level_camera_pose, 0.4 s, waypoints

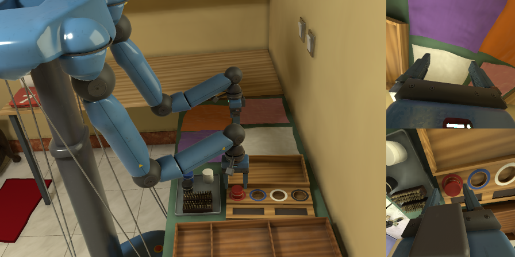R 75 944 1058, 0 100 0, 99 0 -10, 58. L 107 899 1424, 0 100 0, -4 0 100, 94. Base. Camera 1798, -5 54 84, 100 9 0
R519736514500600500599500490058 L527725606500600500496500600094 B500500500

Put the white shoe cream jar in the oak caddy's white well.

R508731526500600500599500490058
